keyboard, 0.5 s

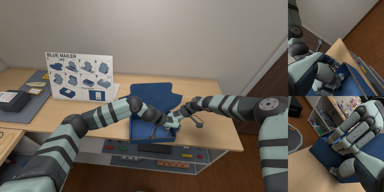R 152 662 364, -3 100 -1, -100 -3 -4, 6, tips 12 30 104, 18 49 105, 3 49 104, -10 49 102. L 140 611 305, 15 99 2, -98 15 -10, 22, tips 13 -22 104, 18 -57 105, 3 -56 103, -11 -57 102. Base. Head 6 49. Camera 1512, 0 75 66, 100 0 0

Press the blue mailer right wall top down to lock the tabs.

R> x6 L> r16 middle 1 -1 1
